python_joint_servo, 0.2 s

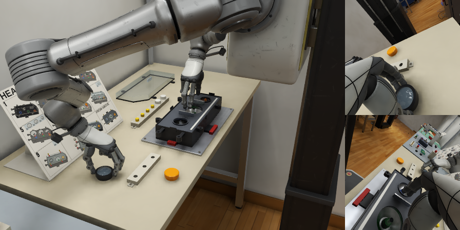R joints 29 79 -74 136 69 -32 -32, 346 -248 111, 0 0 -100, 0 100 0, 104, tips 9 -10 133, 25 111 135, 7 113 135, -11 43 75. L joints 61 42 -94 91 111 -63 -107, 471 172 21, 0 0 -100, 90 44 0, 49, tips 13 -18 134, 26 -83 136, 7 -83 136, -11 -47 60. Torso joints 891. Base. Camera -113 905 694, 38 -80 -47, -90 -43 -1
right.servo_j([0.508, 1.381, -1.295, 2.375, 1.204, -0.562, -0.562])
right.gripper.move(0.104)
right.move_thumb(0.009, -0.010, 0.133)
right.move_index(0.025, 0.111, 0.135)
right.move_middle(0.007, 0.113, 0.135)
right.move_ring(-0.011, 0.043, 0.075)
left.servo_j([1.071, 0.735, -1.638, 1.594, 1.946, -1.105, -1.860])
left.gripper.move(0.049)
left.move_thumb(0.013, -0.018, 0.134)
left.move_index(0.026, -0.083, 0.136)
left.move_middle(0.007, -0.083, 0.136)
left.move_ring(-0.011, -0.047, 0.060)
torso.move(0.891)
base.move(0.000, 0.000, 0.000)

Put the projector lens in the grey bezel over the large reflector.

right.servo_j([0.507, 1.393, -1.284, 2.368, 1.213, -0.549, -0.543])
right.gripper.move(0.094)
right.move_thumb(0.010, -0.002, 0.134)
right.move_index(0.026, 0.108, 0.135)
right.move_middle(0.007, 0.108, 0.135)
right.move_ring(-0.011, 0.044, 0.072)
left.servo_j([1.093, 0.748, -1.652, 1.618, 1.960, -1.097, -1.851])
left.gripper.move(0.035)
left.move_thumb(0.013, -0.028, 0.133)
left.move_index(0.025, -0.077, 0.135)
left.move_middle(0.007, -0.078, 0.135)
torso.move(0.890)
